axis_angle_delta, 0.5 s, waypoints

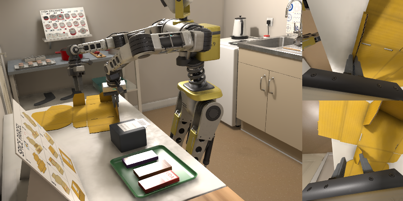R 572 -224 939, 0 22 -97, -42 89 20, 41. L 412 12 901, -3 -25 -97, 100 -7 -1, 3. Base. Camera 612 1445 1434, -24 -91 -34, -96 28 -6

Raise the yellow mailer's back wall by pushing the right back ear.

right position: 0.5 2.2 1.1; rotation: -0.20 -0.12 0.97 50.7; gripper: 8.6
left position: 0.0 0.1 -0.3; rotation: -0.16 0.96 -0.23 0.3; gripper: 0.0
base: 0.0 0.0 0.0
